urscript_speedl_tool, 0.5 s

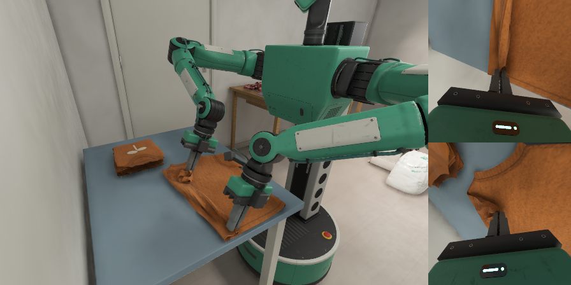R -79 396 609, -34 92 -21, 86 39 33, 2. L 49 409 374, -36 90 -23, 77 43 48, 3. Base. Camera 433, 0 44 90, 100 0 0

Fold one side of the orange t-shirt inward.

speedl(in_tool([0.000, 0.005, 0.002, 0.01, 0.00, 0.01]), a=5) # right
rq_move(246) # right
speedl(in_tool([0.000, 0.000, 0.000, 0.00, 0.00, 0.00]), a=5) # left
rq_move(247) # left
set_base([0.000, 0.000, 0.000])
